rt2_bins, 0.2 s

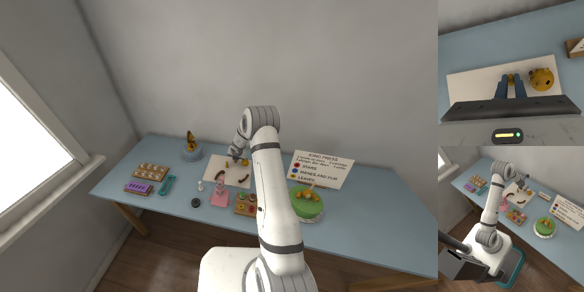R 714 52 52, 44 -7 -89, -29 -96 -7, 13. Base. Camera 9 152 778, 75 2 -66, 3 -100 0

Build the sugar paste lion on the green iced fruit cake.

0 127 126 146 128 126 128 226 128 128 128
